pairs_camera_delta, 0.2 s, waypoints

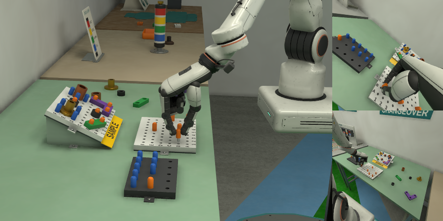R 34 52 1562, -3 95 31, -100 -2 -4, 0, tips 21 50 176, 23 81 178, 9 64 90, -14 60 79, -31 60 72. Camera 591, 3 -95 -31

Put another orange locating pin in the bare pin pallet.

position x=+0 y=+4 z=-1 rotation rx=+0.1 ry=+0.0 rz=+0.0 grip=-1 thumb thumb_x=+0 thumb_y=+8 thumb_z=-2 index index_x=+1 index_y=-8 index_z=-2 middle middle_x=+0 middle_y=-1 middle_z=+0 ring ring_x=+0 ring_y=+0 ring_z=+0 little little_x=+1 little_y=+0 little_z=+0
